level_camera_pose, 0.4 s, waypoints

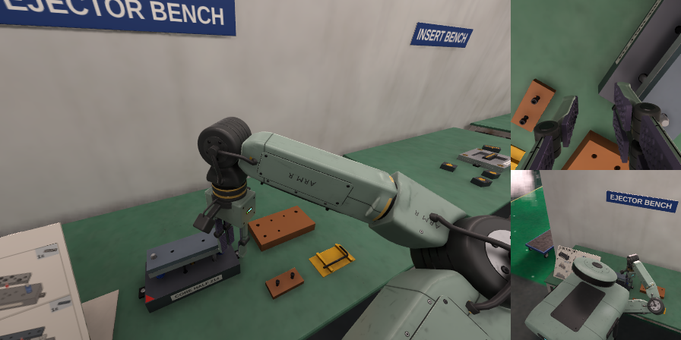R -47 360 294, 0 100 0, -85 0 53, 33. Base. Camera 495, 0 49 87, 100 0 0
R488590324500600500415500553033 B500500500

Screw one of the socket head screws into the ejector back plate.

R514610319500600500400500503024
